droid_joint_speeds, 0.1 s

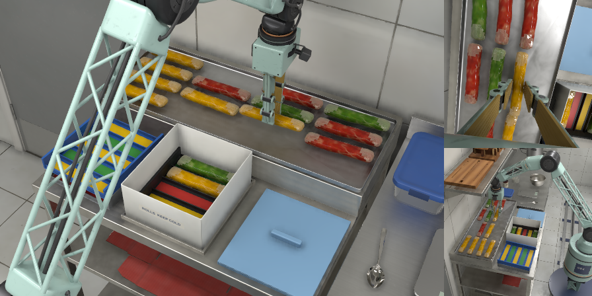R joints 97 35 89 0 56 -99, -66 -819 143, 0 0 -100, -4 100 0, 33. Torso joints 15. Base. Camera -560 349 1209, 35 -63 -69, -88 -48 0

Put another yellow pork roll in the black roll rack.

[-0.04, -0.29, 0.36, 0.01, -0.09, 0.12, 0.72, 0.000, 0.000, 0.000, 0.00]
